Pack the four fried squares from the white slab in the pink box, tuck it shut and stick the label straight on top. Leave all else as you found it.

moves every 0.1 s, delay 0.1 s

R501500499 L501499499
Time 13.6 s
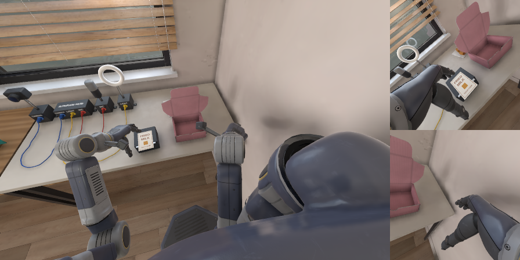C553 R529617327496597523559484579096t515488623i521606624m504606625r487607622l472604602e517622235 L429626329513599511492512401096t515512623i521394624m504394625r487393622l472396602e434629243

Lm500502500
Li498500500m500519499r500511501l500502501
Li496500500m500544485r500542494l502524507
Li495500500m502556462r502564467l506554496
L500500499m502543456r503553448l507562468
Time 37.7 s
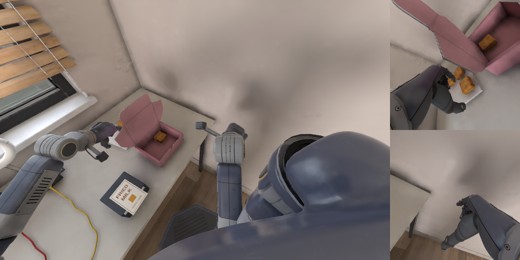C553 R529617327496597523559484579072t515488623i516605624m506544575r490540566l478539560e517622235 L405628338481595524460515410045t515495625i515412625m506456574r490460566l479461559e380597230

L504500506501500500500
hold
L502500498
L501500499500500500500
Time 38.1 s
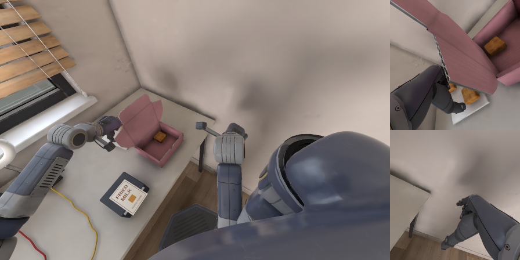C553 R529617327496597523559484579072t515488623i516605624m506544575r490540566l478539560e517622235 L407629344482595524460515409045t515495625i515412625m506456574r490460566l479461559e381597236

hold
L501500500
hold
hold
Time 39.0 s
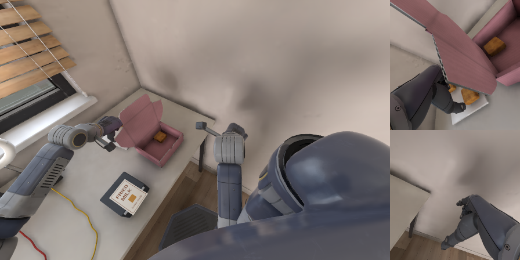C553 R529617327496597523559484579072t515488623i516605624m506544575r490540566l478539560e517622235 L407629344482595524460515409045t515495625i515412625m506456574r490460566l479461559e381597236

L500533502t500495500i500505500m500500499r500500499l500500499
L499526502t500498500i500502500m500500501r499500500l500500501
L500515501t500496500i500504500m500500499r500500499l500500499
Lt500501500i500499500m500500501r500500501l500500501
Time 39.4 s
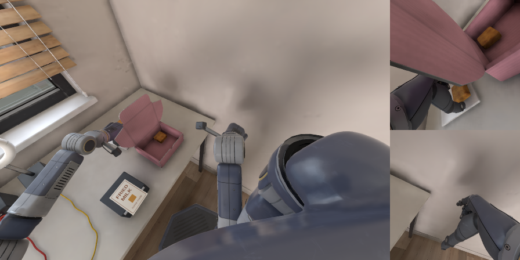C553 R529617327496597523559484579072t515488623i516605624m506544575r490540566l478539560e517622235 L406642345482595524461515409041t515492625i515415625m506456574r490460566l479461559e384602235

hold
Lt500497500i500504500
hold
Li500505500
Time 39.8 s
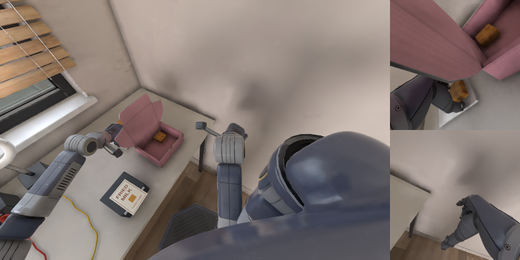C553 R529617327496597523559484579072t515488623i516605624m506544575r490540566l478539560e517622235 L406643345482595524460515409039t515491625i515417625m506456575r490460566l479461560e385602235

Lt500496500i500505500
Li500505500
Lt500497500i500505500
Lt500500499i500501500
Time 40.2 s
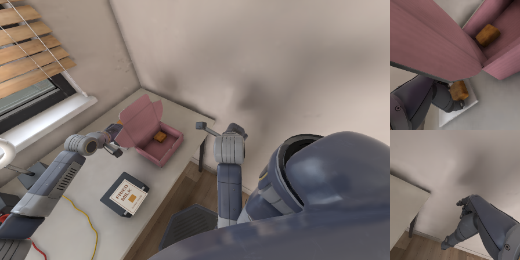C553 R529617327496597523559484579072t515488623i516605624m506544575r490540566l478539560e517622235 L406643345482595524460515409033t515488625i515422625m506456575r490460567l479461560e385602235

Lt500495500i500505500m500500498r500500498l500500498
Lm500500497r500500497l501500497
Lt500493500i500506499m500500497
Lt500493499i500507499m500500497r500500497l501499497
Lm500500497r500500497
Lm500500497l500500498
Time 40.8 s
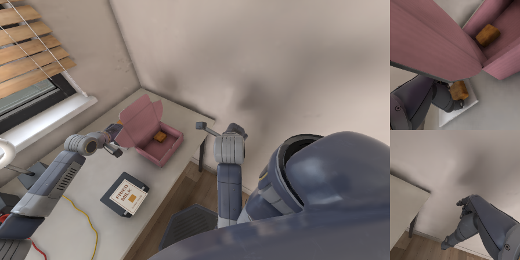C553 R529617327496597523559484579072t515488623i516605624m506544575r490540566l478539560e517622235 L406643345482595524460515409031t515486624i515424625m506456571r490460563l479460556e385602235

L500497499m500500497r500499497l500500498
L500486499
L500475497
L498471486500501500500
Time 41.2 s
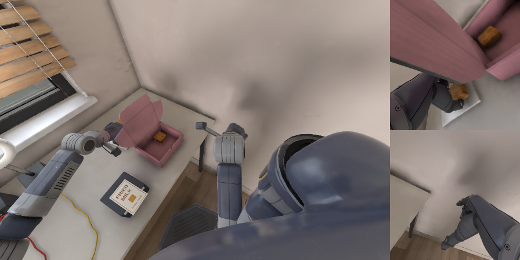C553 R529617327496597523559484579072t515488623i516605624m506544575r490540566l478539560e517622235 L406639345482595524461515409031t515486624i515424625m506456567r490459560l479460554e384601235

L494473473500502500500e490490478
L493477461500502500500e492492466
L492481454500502500500e497496459
L495483451500502500500e501497455
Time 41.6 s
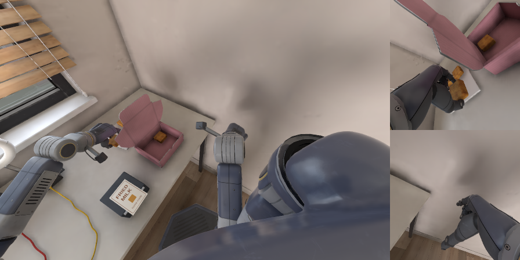C553 R529617327496597523559484579072t515488623i516605624m506544575r490540566l478539560e517622235 L403629332482595525458516410031t515486624i515424625m506456567r490459560l479460554e381598226

L500484451499502500500e503496455
L509483453499502500500e506496459
L518483456499503500500e508497463
L530484463499503500500e507498474
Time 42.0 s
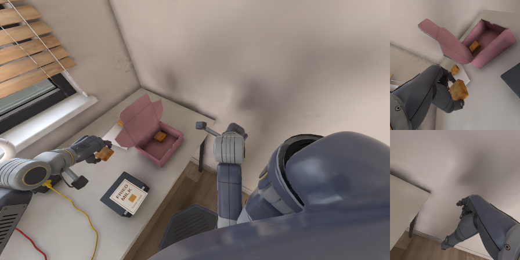C553 R529617327496597523559484579072t515488623i516605624m506544575r490540566l478539560e518622235 L405621312483595525456516412031t515486624i515424625m506456567r490459559l479460554e382597206

L540485473499503500500
L547488486
L550492498500502500500
L550496511500503500500
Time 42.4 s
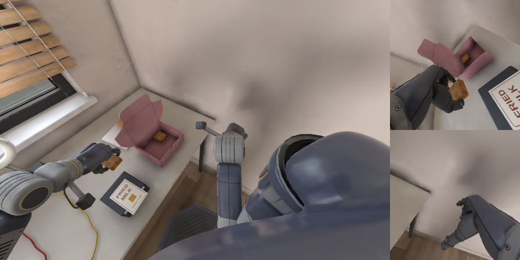C553 R529617327496597523559484579072t515488623i516605624m506544575r490540566l478539560e517622236 L422616302484595525453515413031t515486624i515424625m506456567r490459559l479460554e384597201

L547499522500503499500
L542502530500502499500
L538504534500502500500
L536506537500502500500e509501559
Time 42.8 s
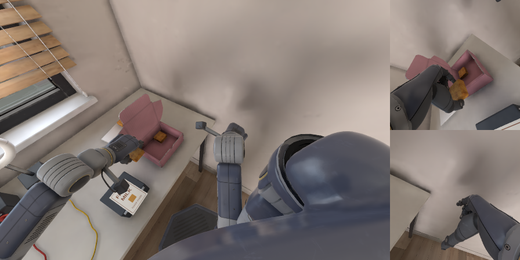C553 R529617327496597523559484579072t515488623i516605624m506544575r490540566l478539560e517622235 L441616313485596526450515415031t515486624i515424625m506456567r490459559l479460554e383601224

L535509538501502500500e513500552
L533512537501502500500e516501545
L532515536501502500500e519501540
L532517536501502500500
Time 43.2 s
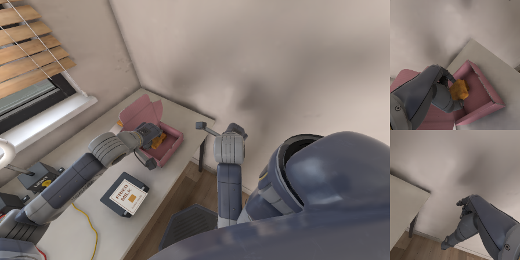C553 R529617327496597523559484579072t515488623i516605624m506544575r490540566l478539560e517622235 L455621329486596526447515416031t515486624i515424625m506456567r490459559l479460554e388601248

L530516533501502500500
L519510520
L506503507501501500500
L500500500
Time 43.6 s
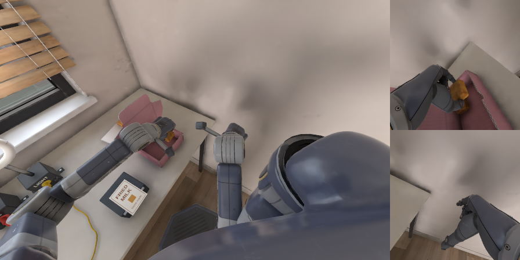C553 R529617327496597523559484579072t515488623i516605624m506544575r490540566l478539560e517622234 L465627340486596526446515417031t515486624i515424625m506456567r490459559l479460554e396602261

hold
hold
Lt499493500m500500499r499499499l500499499
L501502499
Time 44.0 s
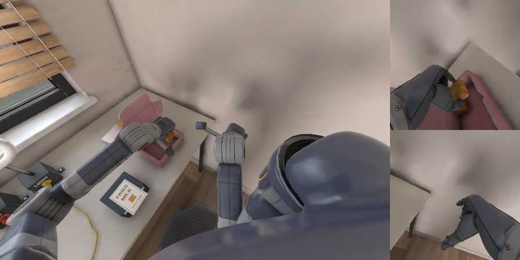C553 R529617327496597523559484579072t515488623i516605624m506544575r490540566l478539560e517622235 L465627341486595527445515418031t515486624i515424625m506456567r490459559l479460554e396602261

L502516499500501500500
L502530499
L502531498500501500500e503511489
L501525498
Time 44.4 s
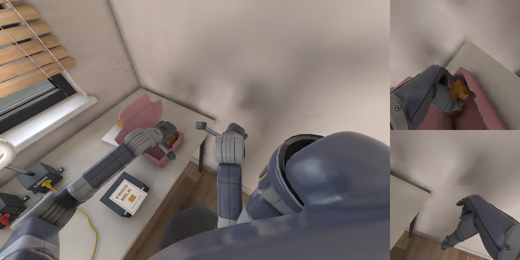C553 R529617327496597523559484579072t515488623i516605624m506544575r490540566l478539560e517622235 L466636340487595527445515418031t514486625i515424625m506456566r490458559l478459553e398605258

L501521499
L501517499t500495500i501505500
L500510499t500498500i500502500
Lt500501500i500499500
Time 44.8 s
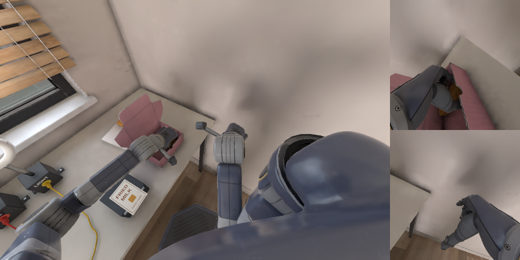C553 R529617327496597523559484579072t515488623i516605624m506544575r490540566l478539560e517622235 L466644340487595527444515418031t514486625i515424626m506456566r490458559l478459553e399609255

Lt500502500i500498500
Lt500503500i500497500
hold
Lt500501500
Lt501499500i500498500m500500504r500501503l500500502
Lm500500506r500501505
Lm500500506l501502503
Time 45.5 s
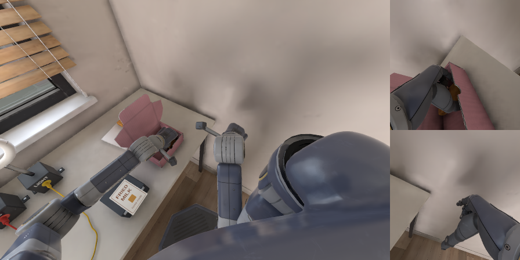C553 R529617327496597523559484579072t515488623i516605624m506544575r490540566l478539560e517622235 L466645340487595527444515418036t514489625i515420626m506456567r490459559l478459553e399609254

Lm500500504r500500504l501502503
hold
Lr500500502l500500502
Ll500500502
L500499500
hold
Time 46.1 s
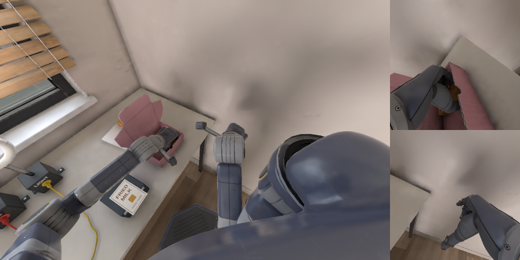C553 R529617327496597523559484579072t515488623i516605624m506544575r490540566l478539560e517622235 L466645340487595527444515418036t514488625i515419626m506457574r490460565l478461558e399609255

hold
hold
L500484499
L499467498t500502500i500498500
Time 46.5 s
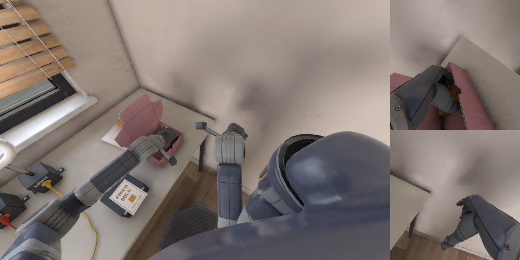C553 R529617327496597523559484579072t515488623i516605624m506544575r490540566l478539560e517622235 L466644340487596526444515418036t515488625i515419626m506457574r490460566l478461559e399609255

L495458492e488483509
L489459485500500501500t500504500i500496500m500500501e484482503
L477471474499499502500t500505500i500494500
L468485464498498502500
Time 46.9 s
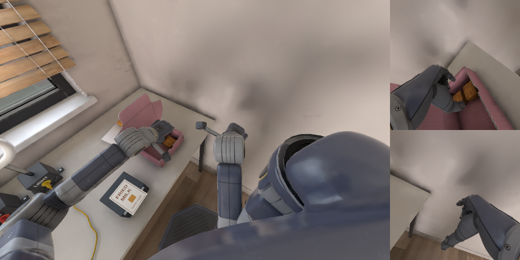C553 R529617327496597522559484579072t515488623i516605624m506544575r490540566l478539560e517622235 L463628337486595527444515418039t514490625i514417626m506457574r490460566l478461559e394603257

L464492460498498503500
L464494460498498503500e480496454
L463496461498498503500e482493450
L461497463498498503500e485492446
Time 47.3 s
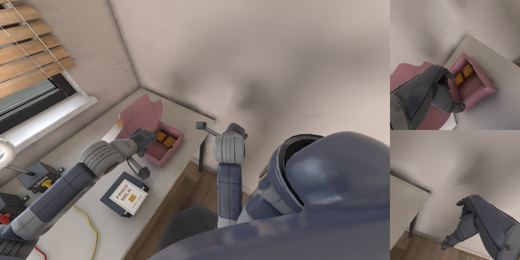C553 R529617327496597523559484579072t515488623i516605624m506544575r490540566l478539560e517622235 L446623319482595524446511416045t515494625i514412626m506457574r490460566l478461559e386602240

L459497465498498503500e488489443
L457497468498498503500
L454498474498498503500
L451499483497498504500
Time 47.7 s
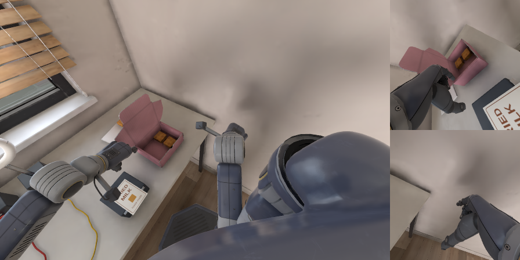C553 R529617327496597523559484579072t515488623i516605624m506544575r490540566l478539560e517622235 L427622305477595522448507415045t515494625i514412626m506457574r490460566l478461559e381597215

L451500498497498504500
L453500514498497504500
L461500530498497504500
L470500542498498504500e485487539
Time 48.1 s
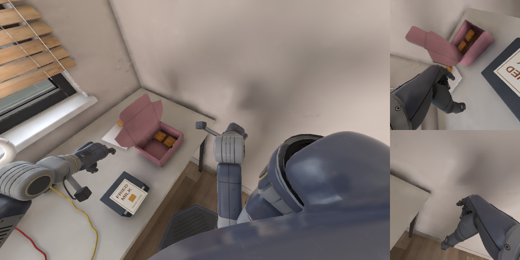C553 R529617327496597523559484579072t515488623i516605624m506544575r490540566l478539560e517623236 L406622307471594518451501413045t515494625i514412626m506457574r490460566l478461559e379590205

L479500549498498504500e487487548
L485500551499497504500e492489551
L489501552499497503500e497491552
L492502553499498503500e502492552
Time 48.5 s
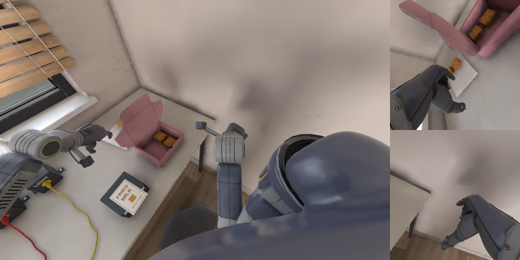C553 R529617327496597523559484579072t515488623i516605624m506544575r490540566l478539560e518622235 L396622327466593513454496411045t515494625i514412626m506457574r490460566l478461559e374585224

L495503554499498504500e506491552
L498505554500498504500e511491552
L502507553500498504500e516493551
L506509553499498503500e521494551
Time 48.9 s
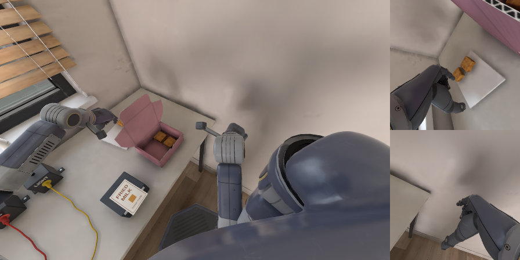C553 R529617327496597523559484579072t515488623i516605624m506544575r490540566l478539560e518622235 L393624351461592510457492410045t515494625i514412626m506457574r490460566l478461559e376581247

L512510552499498503500e527495551
L515510547500499503500e529495546
L511507528
L505503509
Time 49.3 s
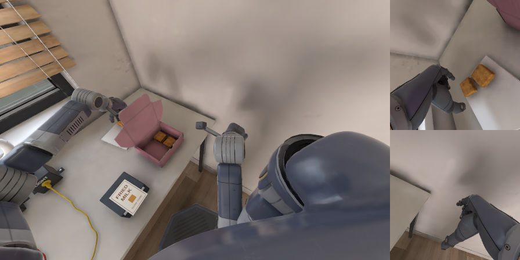C553 R529616327496597522559484579072t515488623i516605624m506544575r490540566l478539560e518622235 L397628372458590508459489409045t515494625i514412626m506457574r490460566l478461559e387577268

L501500500501499501500
hold
hold
hold
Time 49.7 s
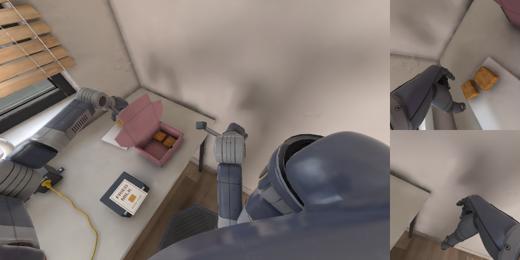C553 R529616327496597523559484579072t515488623i516605624m506544575r490540566l478539560e518623235 L398629373457590508460489409045t515494625i514412626m506457574r490460566l478461559e389577271

hold
hold
L498516500500501500500
L496531502500502500500t500498500i500502500
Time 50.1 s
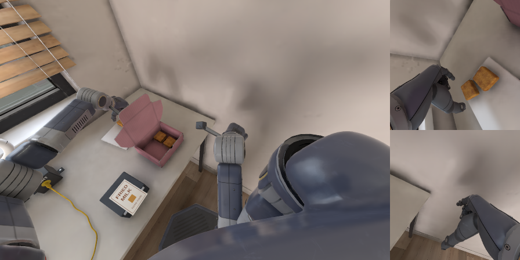C553 R529616327496597523559484579072t515488623i516605624m506544575r490540566l478539560e518623235 L398629373457590508460489409045t515494625i514412626m506457574r490460566l478461559e389577271

L495534503t501497500i501503500m500500499
L496527502t500499500i500502500m501500500
L498515500t500497500i500503500m500500499
L500504499t500501500i500499500m500500501
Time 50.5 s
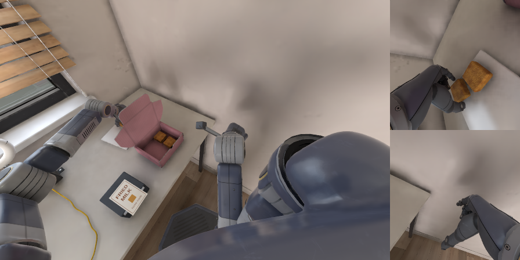C553 R529616327496597523559484579072t515488623i516605624m506544575r490540566l478539560e518623235 L395643374457590508459489410042t515492625i515414626m506457574r490460566l478461559e392584271

Lt500497500i500504500m500500499r500500499
Lm500500501r500500501
L501499499t500497500i500504500
Lt500497500i500505500r500500501
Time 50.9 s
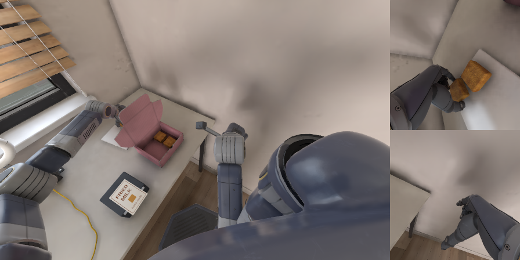C553 R529616327496597523559484579072t515488623i516605624m506544575r490540566l478539560e518623235 L395643374457590509459489410038t515490625i515417626m506457574r490460566l478461559e392584271

Lt500497500i500505500
Lt500497500i500505500
Lt500497500i500505500
Lt500500499i500502500m500500499
Lt501495499i501506499m500500498r500500498l501500499
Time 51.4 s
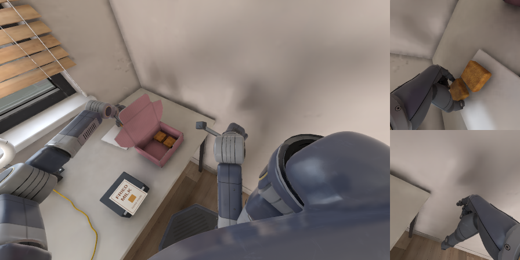C553 R529616327496597523559484579072t515488623i516605624m506544575r490540566l478539560e518623235 L395643374457590509459489410033t515488625i515422626m506457575r490460566l478461559e392584271

Lm500500497r500500497l501500497
Lt500493500i500507499m500500497
Li500506499m500500497r500500497
Lm500500497r500500497l500499498
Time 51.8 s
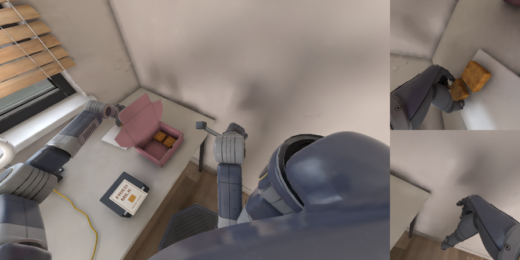C553 R529616327496597523559484579072t515488623i516605624m506544575r490540566l478539560e518623235 L395643374457590509459489410032t515487624i515424625m506456572r490460564l479461557e392584271

Lm500500497
L501496499m500500497r500499497l500499498
L501485499
L500473497e493486499
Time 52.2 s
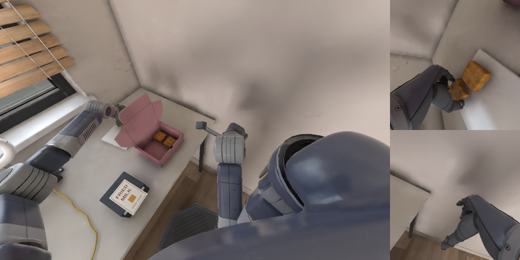C553 R529616327496597523559484579072t515488623i516605624m506544575r490540566l478539560e518623235 L395643374457590509459489410032t515487624i515424625m506456568r490460561l479460555e392584271

L497467486e484484489
L492468473500501500500
L490472461
L491475454
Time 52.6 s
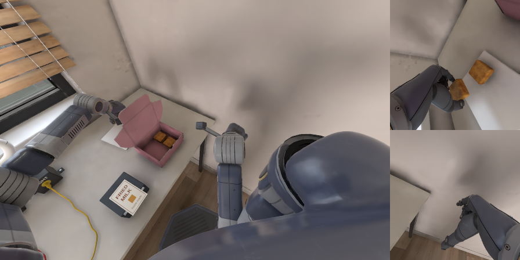C553 R529617327496597522559484579072t515488623i516605624m506544575r490540566l478539560e518622234 L394631368457590509458489410031t515487624i515424625m506456567r490459560l478460554e385579265

L495480450
L500484448499501500500e482499458
L504488446e485499456
L506490446e489502455
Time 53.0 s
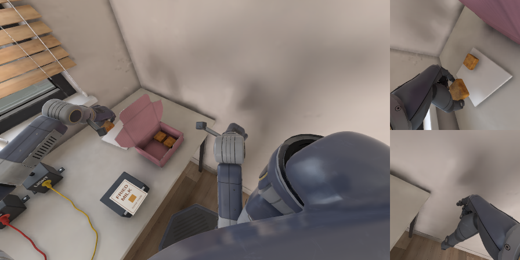C553 R529617327496597523559484579072t515488623i516605624m506544575r490540566l478539560e518622235 L391622348457590510457489410031t515487624i515424625m506456567r490459560l478460554e376579247

L508492446e493504456
L511493447e495502456
L516494448499501499500
L521495450
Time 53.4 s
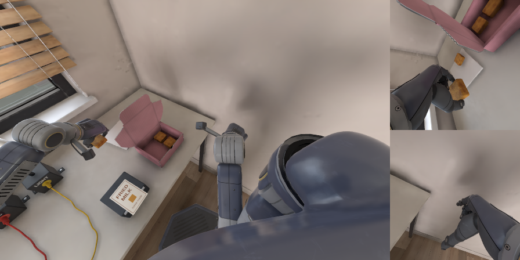C553 R529617327496597523559484579072t515488623i516605624m506544575r490540566l478539560e518622235 L394618325457590510457490410031t515487624i515424625m506456567r490459560l478460554e372580227

L529496455500501500500
L538497462
L546498473499501500500e501503505
L551500485e499503528
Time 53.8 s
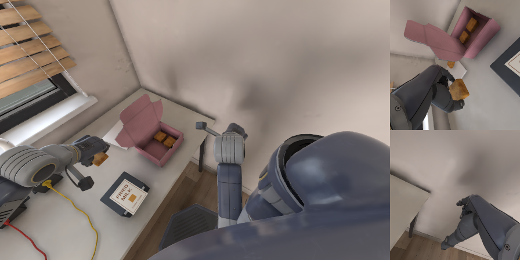C553 R529617327496597523559484579072t515488623i516605624m506544575r490540566l478539560e518623235 L406617306457590511455490411031t515487624i515424625m506456567r490459560l478460554e374583214

L553501500e500505551
L551502513e505507565
L544504527500501500500e512505567
L535506537e516503560
